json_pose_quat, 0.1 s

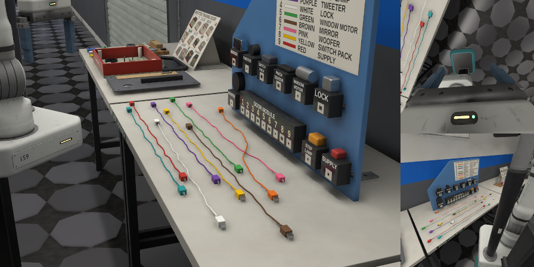R 415 -113 389, 0 0 -100, 0 -100 0, 110. Base. Camera 1317 -878 604, -52 78 -34, 84 55 -1
{"arm": {"position": [0.415, -0.113, 0.389], "rotation": [0.000, -1.000, -0.002, 0.000], "gripper": 0.110}, "base": [0.000, 0.000, 0.000]}

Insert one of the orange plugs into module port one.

{"arm": {"position": [0.414, -0.114, 0.389], "rotation": [0.000, -1.000, -0.004, -0.001]}, "base": [0.018, 0.003, 0.118]}
